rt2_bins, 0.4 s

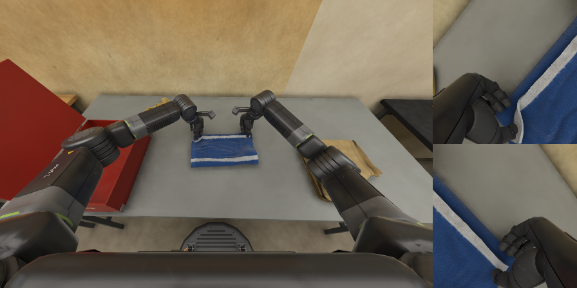R 572 -150 43, -29 -8 -95, 92 24 -30, 29, tips 15 25 124, 21 69 125, 4 69 125, -12 70 122, -28 71 110. L 561 94 35, -27 6 -96, -94 22 27, 27, tips 15 -26 124, 21 -68 125, 4 -68 125, -12 -68 121, -27 -70 109. Base. Head 0 52. Camera 81 0 600, 60 0 -80, 0 -100 0

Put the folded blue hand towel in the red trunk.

0 139 130 137 134 105 117 178 128 128 128 128 128 128 128 128 128 128 128 128 128 128 128 150 129 129 122 104 120 178 128 128 128 128 128 128 128 128 128 128 128 128 128 128 128 128 128 128 128 128
